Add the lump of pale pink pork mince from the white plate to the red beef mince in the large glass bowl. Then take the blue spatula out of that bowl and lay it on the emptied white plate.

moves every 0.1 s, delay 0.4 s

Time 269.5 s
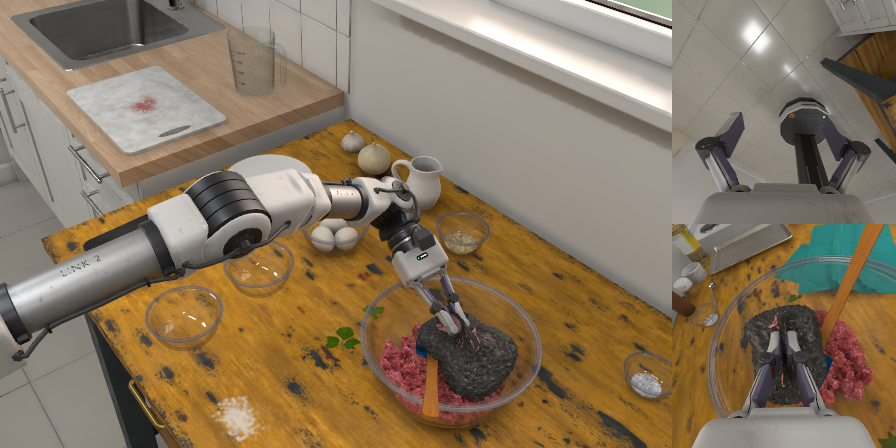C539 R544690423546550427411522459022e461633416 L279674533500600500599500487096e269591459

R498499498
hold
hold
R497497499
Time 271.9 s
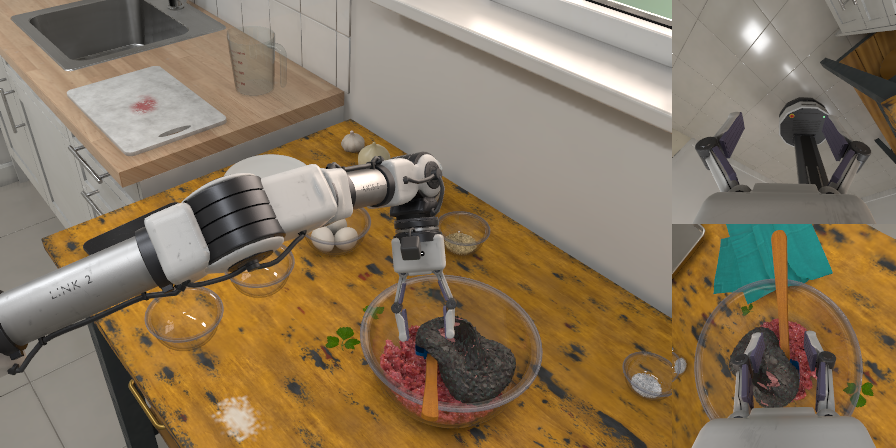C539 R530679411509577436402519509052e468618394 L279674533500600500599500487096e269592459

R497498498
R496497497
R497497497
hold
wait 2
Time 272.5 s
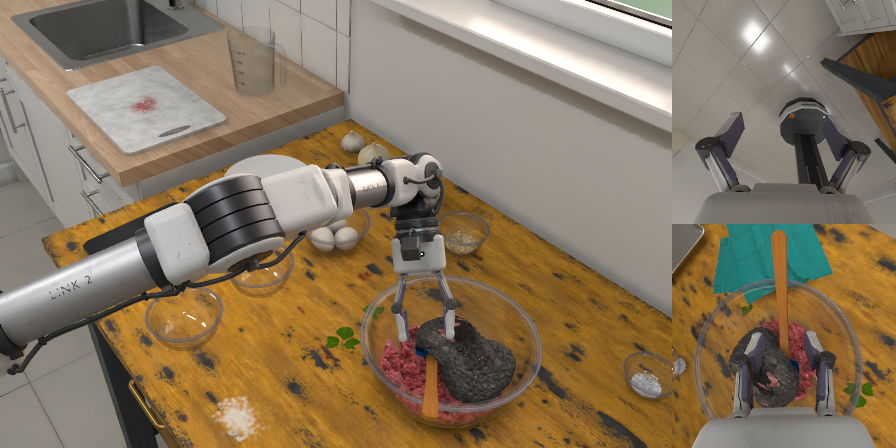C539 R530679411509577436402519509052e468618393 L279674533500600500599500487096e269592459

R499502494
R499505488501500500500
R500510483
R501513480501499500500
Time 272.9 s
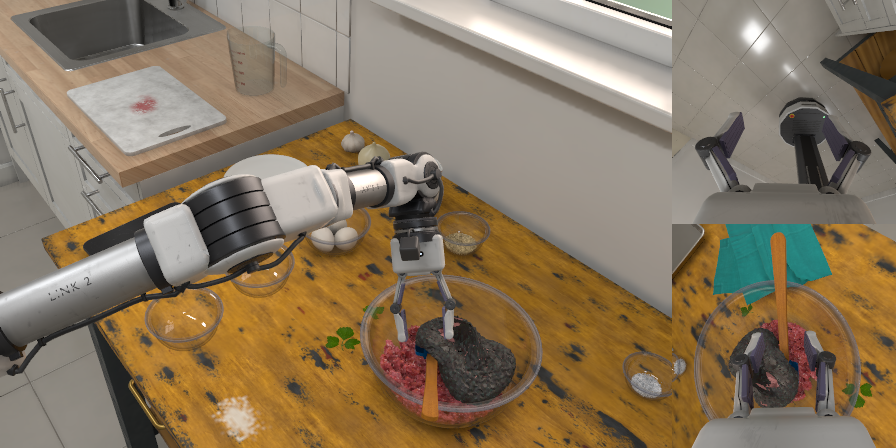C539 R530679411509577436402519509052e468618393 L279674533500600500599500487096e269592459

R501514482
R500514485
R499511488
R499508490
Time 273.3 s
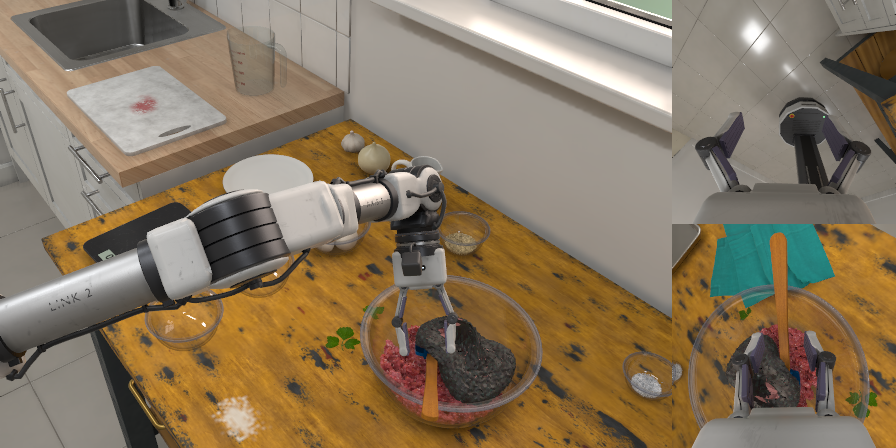C539 R531685404509577437402519509052e471620385 L279674533500600500599500487096e269592459

R498504494
hold
R498498498
R498498498500500500460
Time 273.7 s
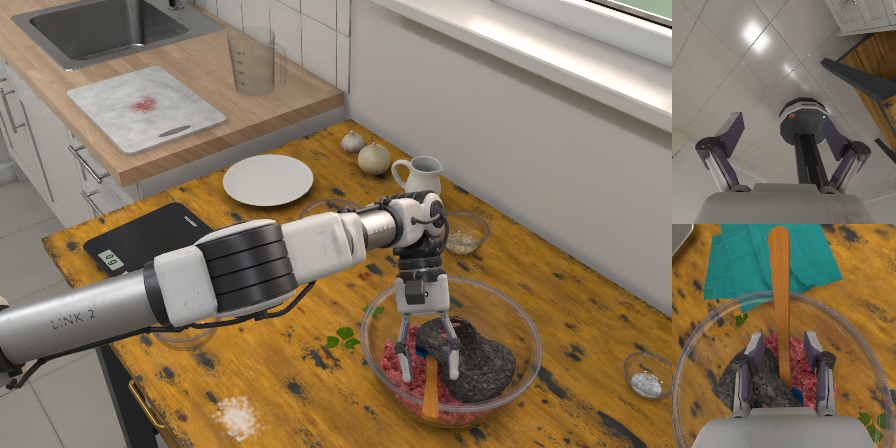C539 R531689400509577437402519509052e473623380 L279674533500600500599500487096e269592459

R498498498500500500460
R498498498500500500460
R498498498500500500462
R498499498
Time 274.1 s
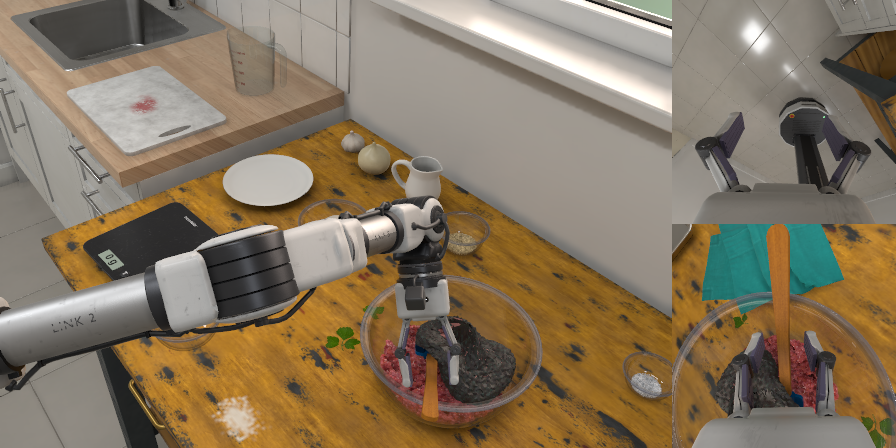C539 R531690400509577437402519509051e473624379 L279674533500600500599500487096e269592459

hold
hold
hold
hold
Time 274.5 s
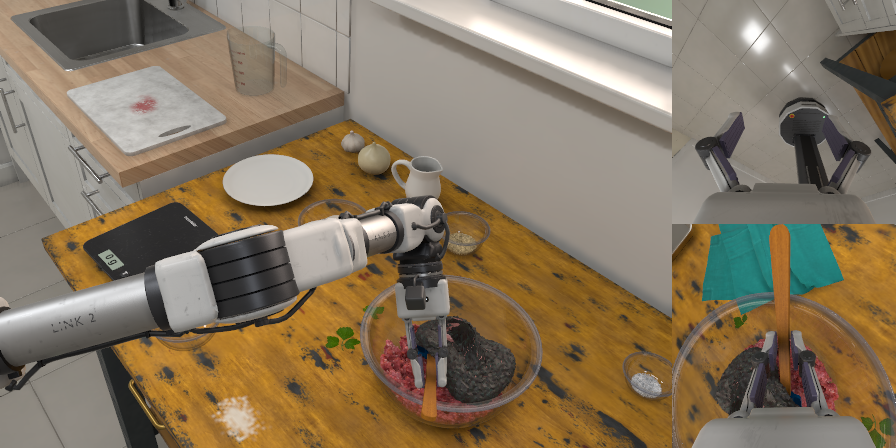C539 R531690400509577437402519508015e473624379 L279674533500600500599500487096e269592459

R498495497498499500500
R498490495496498500500
R498483493492496501500
R497478490489495501500
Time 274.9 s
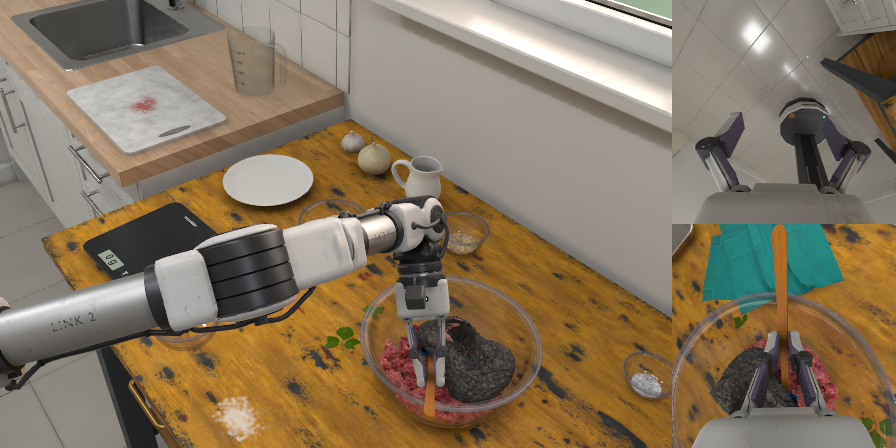C539 R531690400509577437402519508012e473624380 L279674533500600500599500487096e269592459

R496474490487494501500
R496472491488494501500
R495470495491494500500
R494470500496494500500
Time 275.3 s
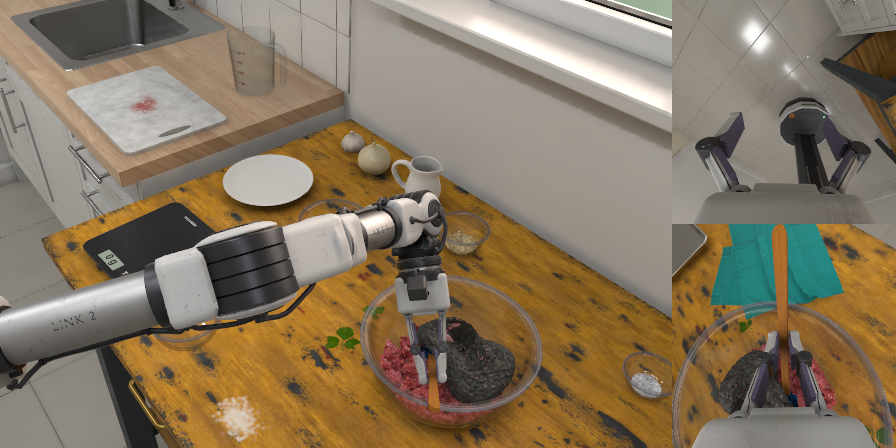C539 R531684398512570430402518501012e473622380 L279674533500600500599500487096e269592459

R494471506501496500500
R494473510506498500500
R494475513511499500500
R495478513513500500500
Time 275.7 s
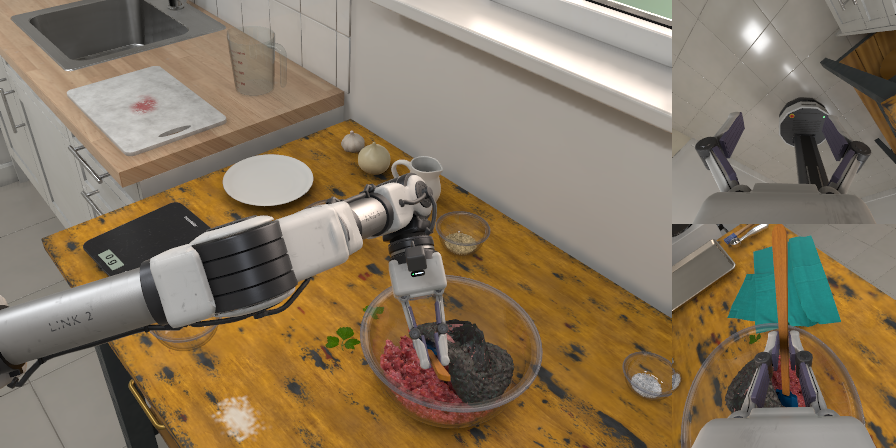C539 R530672396519560422402516489012e472619378 L279674533500600500599500487096e269592459

R497484508511500500500
R498490505508500500500
hold
R498498499
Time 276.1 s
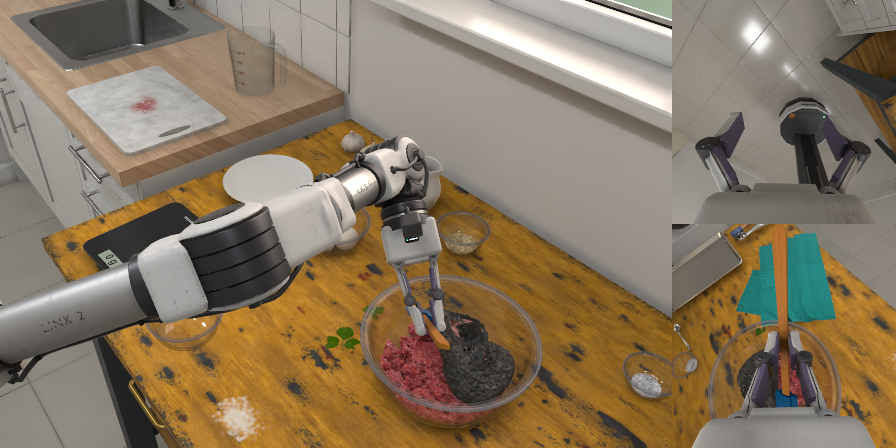C539 R528662402520570431402518489012e471613376 L279674533500600500599500487096e269592459

hold
hold
R497499503503501499500
R496499510506502499500
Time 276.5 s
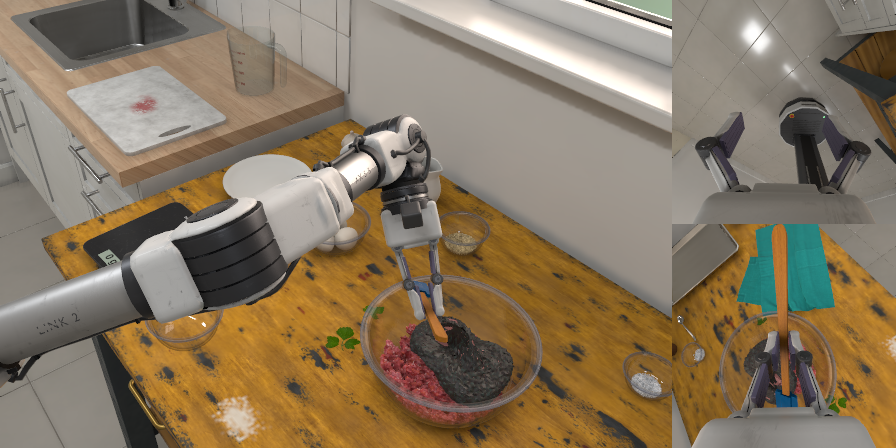C539 R528660404520575437402518490012e470612374 L279674533500600500599500487096e269592459

R494499518510502500500
R492500525514502500500
R489501535517500499500
R487502542518498498500
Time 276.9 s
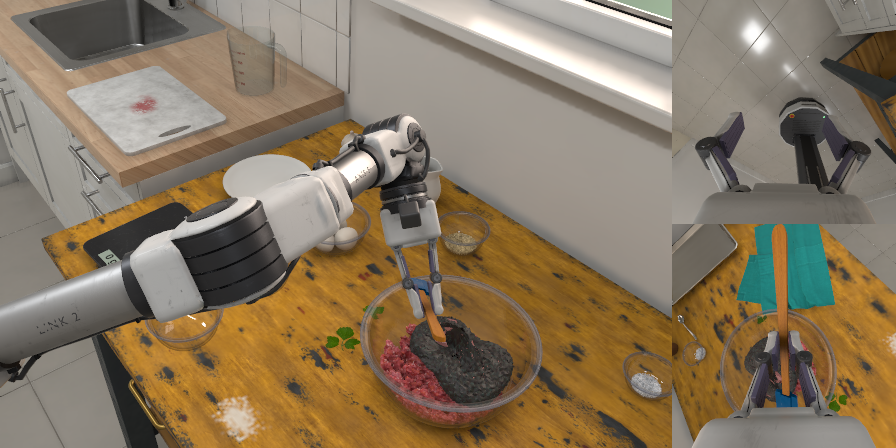C539 R528660406520577439402519492012e470611375 L279674533500600500599500487096e269592459

R484503546516494498500
R482504547513490498500
R480504548510486497500
R480504548507484496500
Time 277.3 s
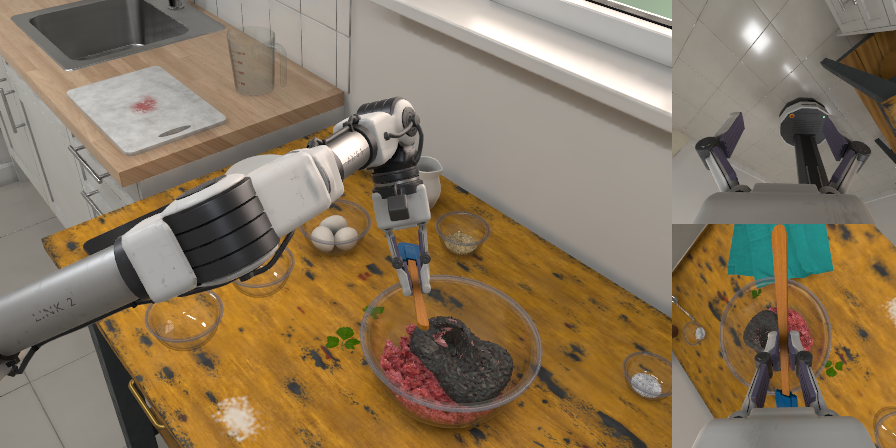C539 R524661421521588457402522497012e467606379 L279674533500600500599500487096e269592459

R480504547506483496500
R479504547506483496500
R479504547506483496500
R479504547506482496500
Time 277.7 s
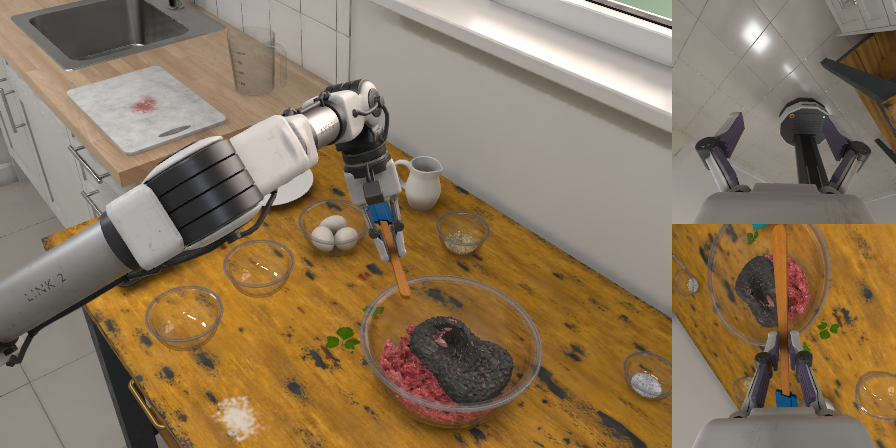C539 R516664445533591476406528480012e462599388 L279674533500600500599500487096e269592459

R479504548506482496500
R479504548506482495500
R479504547506482495500
R479503548506482496500
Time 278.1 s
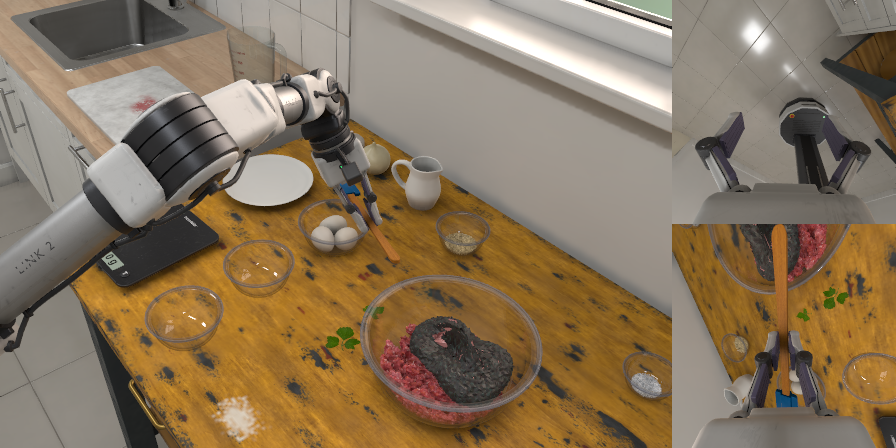C539 R508666464542590489414535462012e454594399 L279674533500600500599500487096e269592459

R479503547506483496500
R479504548506482496500
R479504547506482496500
R479503548506482495500
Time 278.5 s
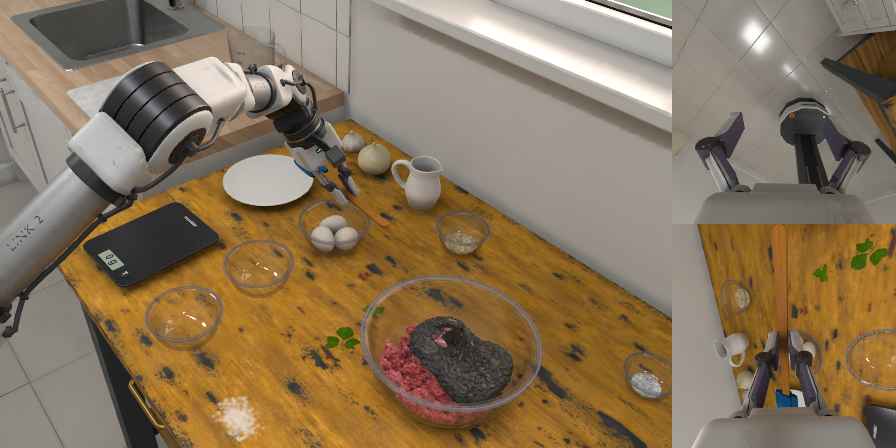C539 R500668485548587507429544445012e446592412 L279674533500600500599500487096e269592459

R479503547506483495500
R479504547506483496500
R480508544505484496500
R481512542504486496500
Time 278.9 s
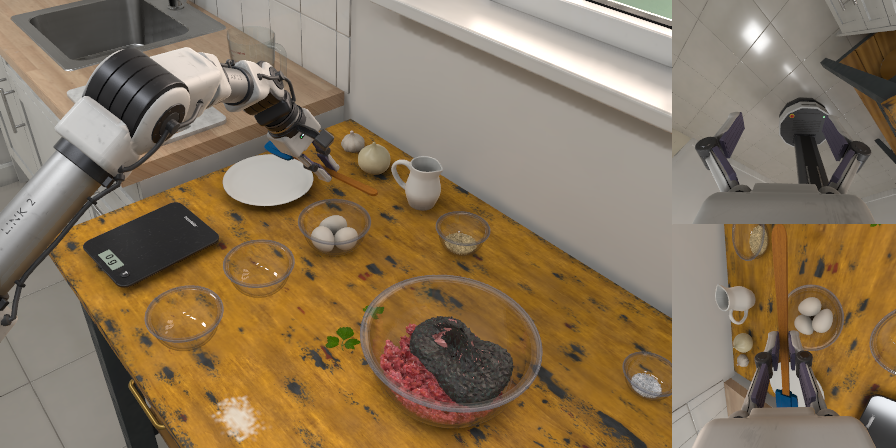C539 R491671509550582528451553431012e438595424 L279674533500600500599500487096e269591459

R482516539504488497500
R483520535504491498500
R485524530503493498500
R487527526502495498500
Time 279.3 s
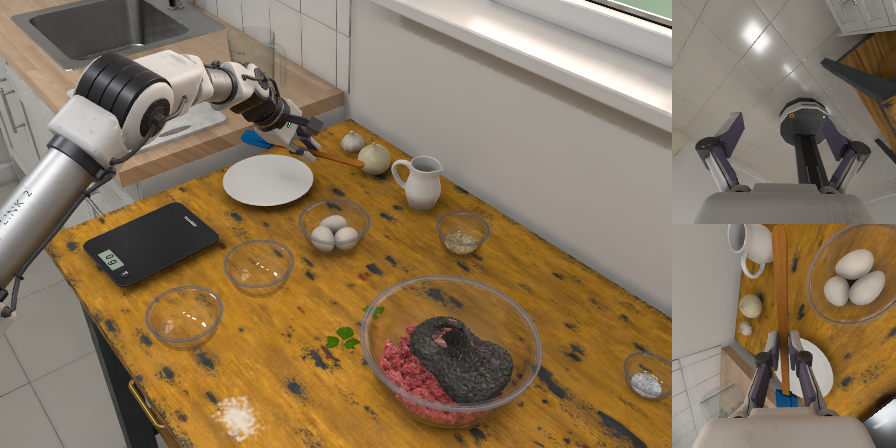C539 R484675526547578541467559426012e430603435 L279674533500600500599500487096e269591458

R489527522
R491526518
R493520513
R494514507
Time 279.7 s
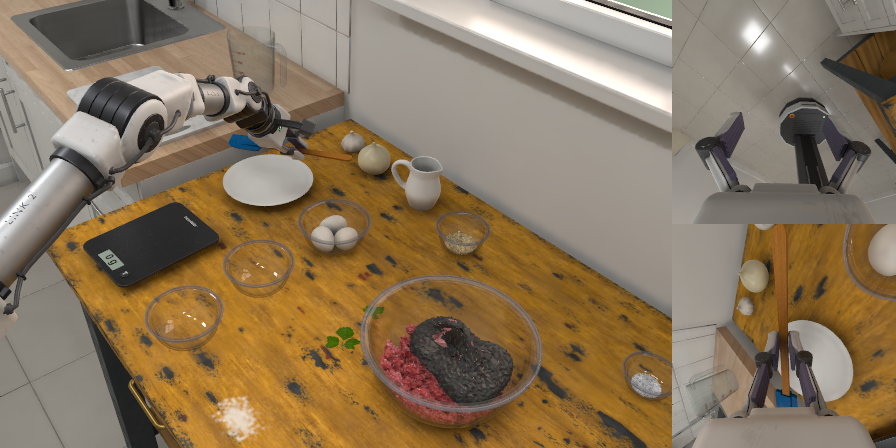C539 R478686541544576548476562425012e425617445 L279674533500600500599500487096e269591458

R496506502501499500500
hold
hold
hold
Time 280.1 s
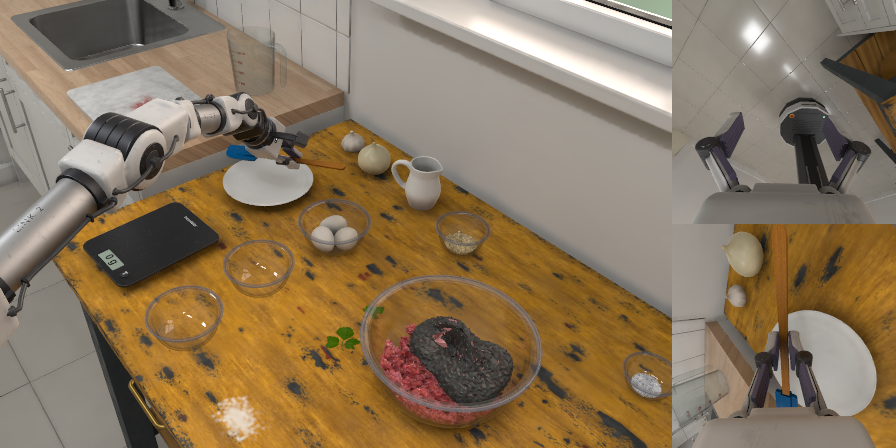C539 R475696548544575549477562425012e421632451 L279674533500600500599500487096e269591458

hold
hold
hold
R499498496
hold
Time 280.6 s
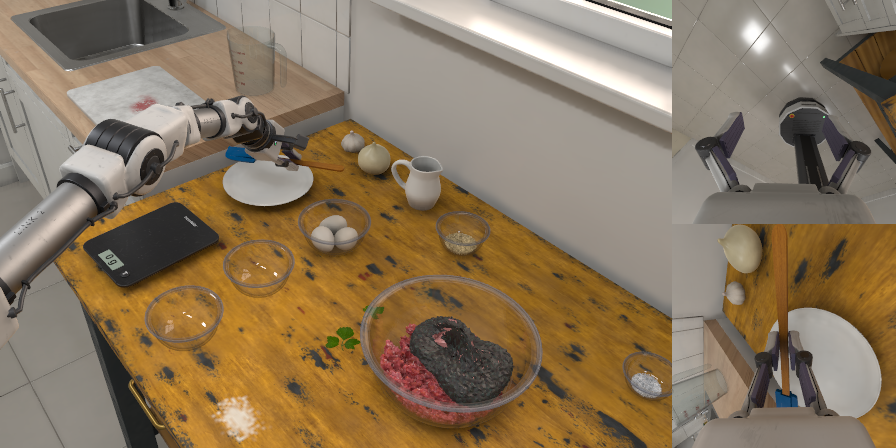C539 R475696548544575549477562425012e421632451 L279674533500600500599500487096e269591458

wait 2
R499505496500500499500
R500511494
R501516494500500499500
R501516495
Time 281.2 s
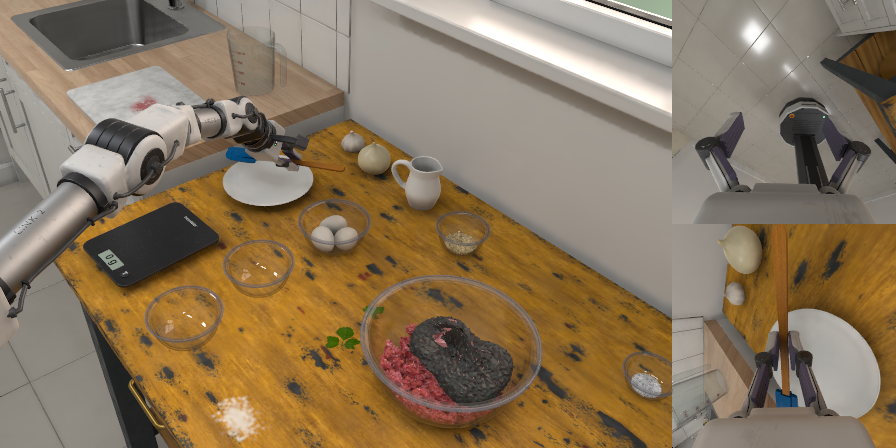C539 R475696548544575549477562425012e422632451 L279674533500600500599500487096e269591458

R500514496
R498511497500500500520
R498505497
R498500497
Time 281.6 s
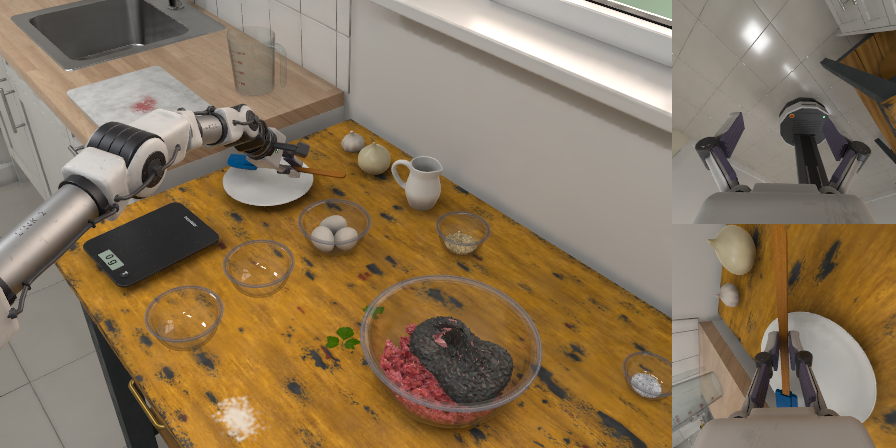C539 R476702547544575549478562425012e422635451 L279674533500600500599500487096e269591458

R498498497
hold
hold
R496494495
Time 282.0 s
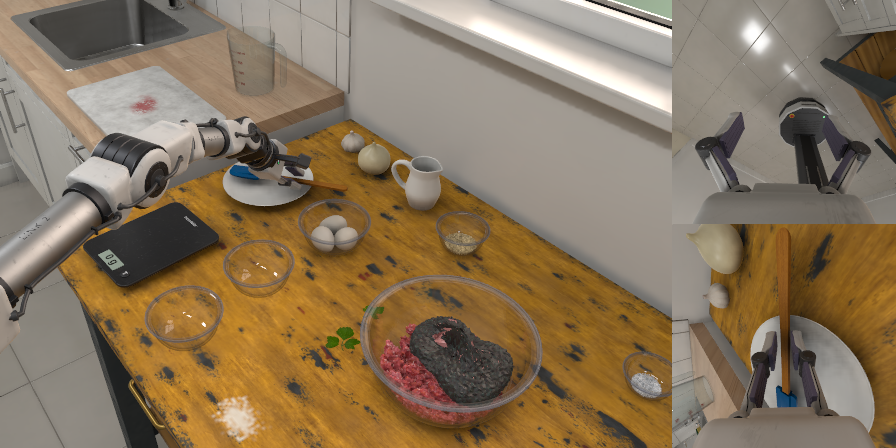C539 R476706546544575549478562425032e422638451 L279674533500600500599500487096e269591458

R493488491
R489481486
R485476483
R484470480
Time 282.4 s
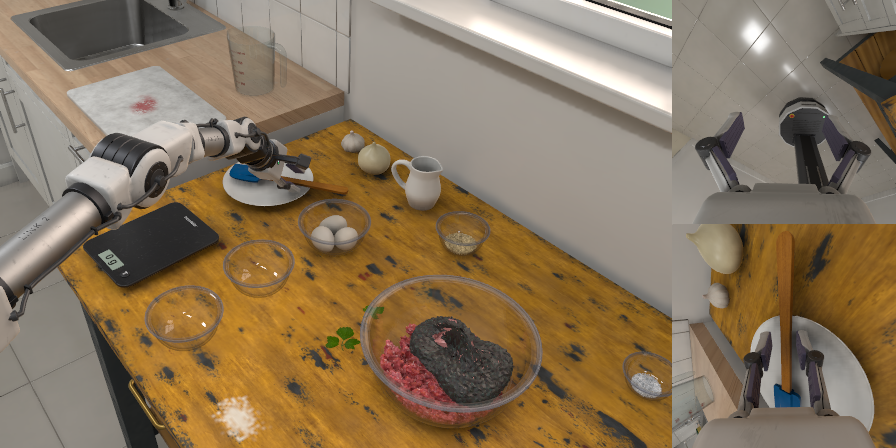C539 R476706546544575549478562425032e422637451 L279674533500600500599500487096e269591458

R484466479
R485461479
R486458479
R487457478
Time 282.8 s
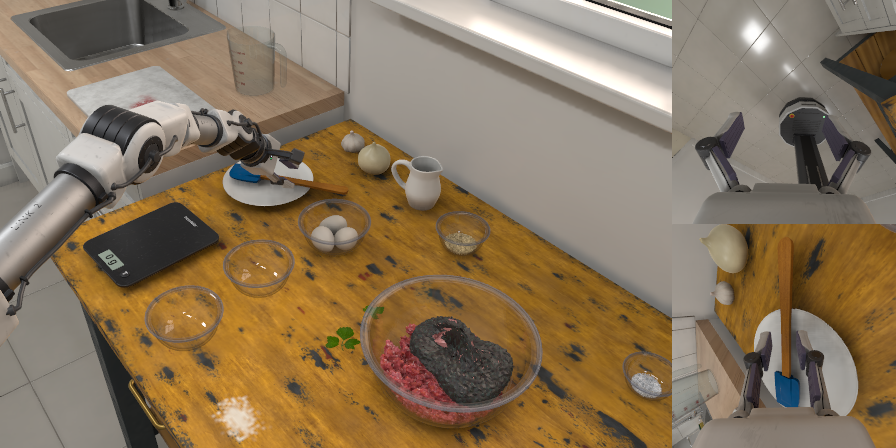C539 R472698541544575550478563425032e422618447 L279674533500600500599500487096e269591458

R487458478
R488462481
R490468484
R493477489
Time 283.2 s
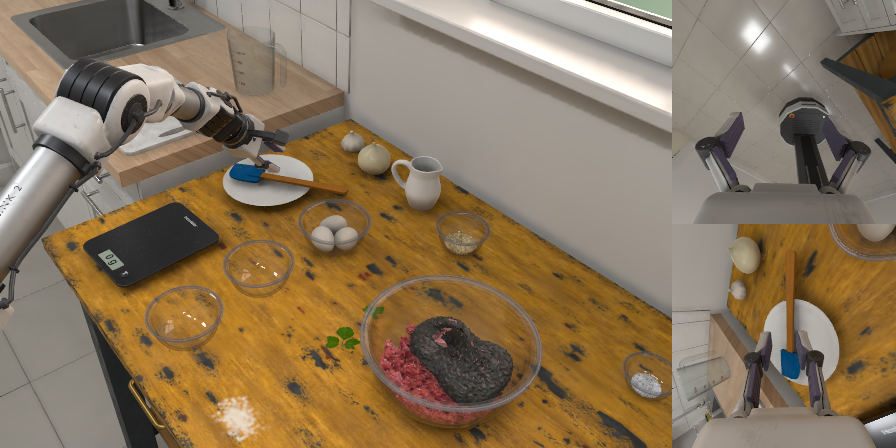C539 R466681533544574550478563425032e421599438 L279674533500600500599500487096e269591459

R495485492
R497492495
hold
hold
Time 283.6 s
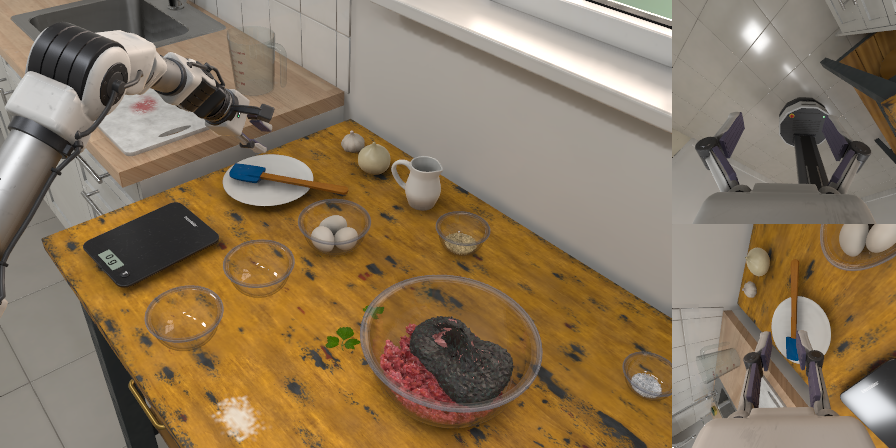C539 R461666526544574550478563425032e420588430 L279674533500600500599500487096e269591459

hold
hold
hold
R499498500
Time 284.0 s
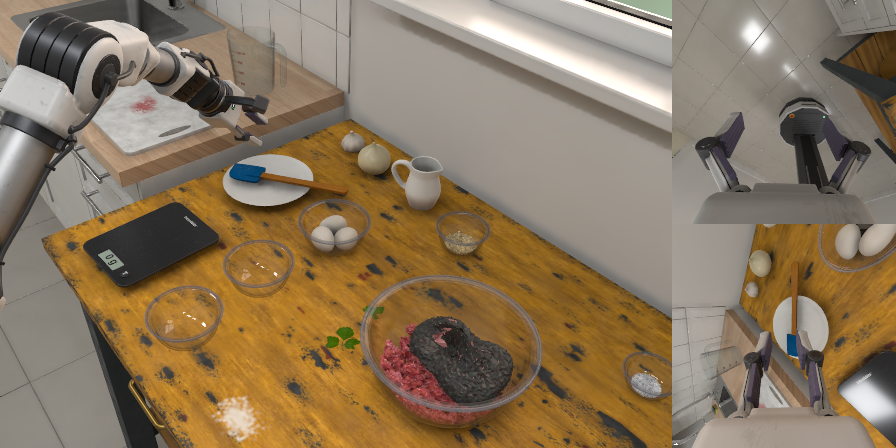C539 R460664525544575549478562425032e420586429 L279674533500600500599500487096e269591459

hold
hold
hold
hold
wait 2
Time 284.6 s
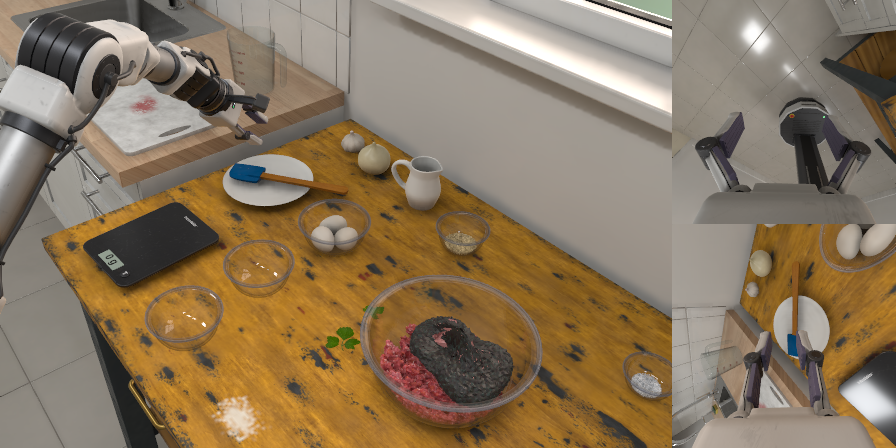C539 R460663526544575549478562425032e420586430 L279674533500600500599500487096e269591459

hold
hold
hold
hold
